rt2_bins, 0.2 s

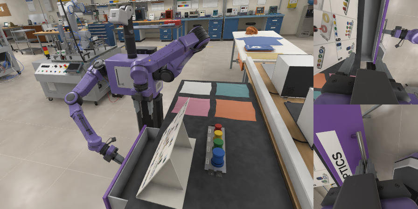R 460 81 683, -5 82 -57, 4 -57 -82, 12. L 386 215 1022, 0 0 -100, -1 -100 0, 64. Base. Camera 1086 585 1502, -80 -34 -50, -35 93 -7

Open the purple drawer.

0 129 112 128 128 128 128 255 128 128 128 128 128 128 82 128 128 128
